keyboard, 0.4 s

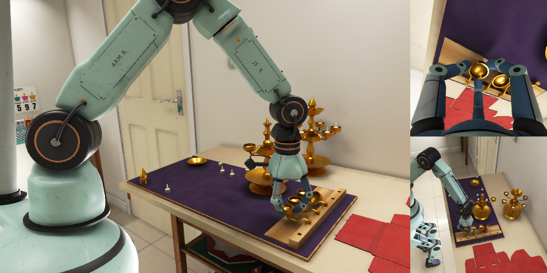R 187 364 641, 0 100 0, 68 0 73, 33, tips 0 -24 146, 22 12 146, -21 11 146. Base. Camera 418, -1 25 97, 100 6 0

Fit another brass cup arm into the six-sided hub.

> r17 x15
